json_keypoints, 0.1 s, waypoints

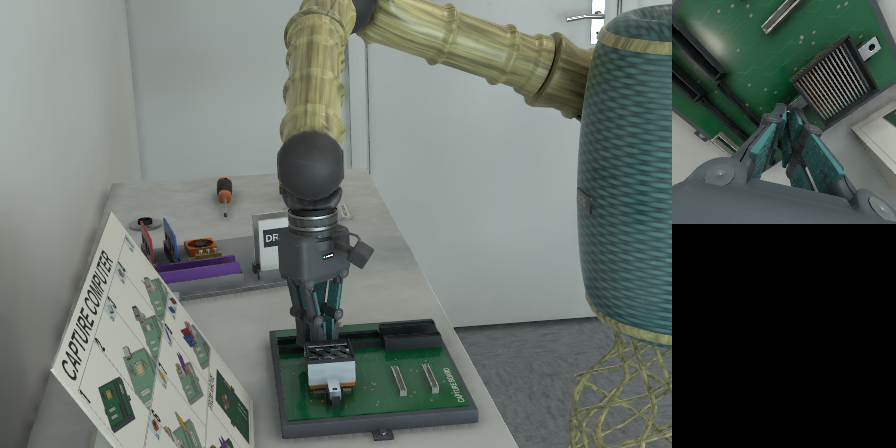R 652 259 57, 0 1 -100, 84 54 1, 7. Camera 766 1522 626, -11 -94 -31, -99 12 -3
{"arm": {"points": [651.7, 257.7, 176.7, 640.7, 251.4, 56.5, 663.8, 266.2, 56.8]}}

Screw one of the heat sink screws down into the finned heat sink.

{"arm": {"points": [643.0, 257.6, 175.5, 632.7, 258.9, 55.5, 652.7, 257.3, 55.4]}}
